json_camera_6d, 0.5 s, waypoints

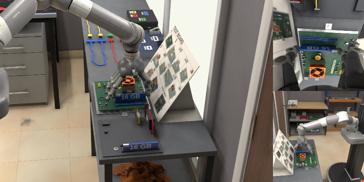R -26 8 1976, -2 86 51, -99 6 -14, 125, tips 0 -75 177, 30 105 172, 0 73 179, -30 98 175. Camera 1106, 3 -85 -52
{"arm": {"position": [-0.026, 0.008, 1.976], "rotation": [0.148, 0.508, -0.848, -0.989, 0.056, -0.139], "gripper": 0.125, "thumb": [0.000, -0.075, 0.177], "index": [0.030, 0.105, 0.172], "middle": [0.000, 0.073, 0.179], "ring": [-0.030, 0.098, 0.175]}}

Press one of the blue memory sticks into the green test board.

{"arm": {"position": [-0.028, 0.020, 1.982], "rotation": [0.149, 0.511, -0.847, -0.988, 0.053, -0.143], "gripper": 0.110, "thumb": [0.000, -0.030, 0.175], "index": [0.030, 0.108, 0.170], "middle": [0.000, 0.004, 0.169], "ring": [-0.030, 0.097, 0.176]}}
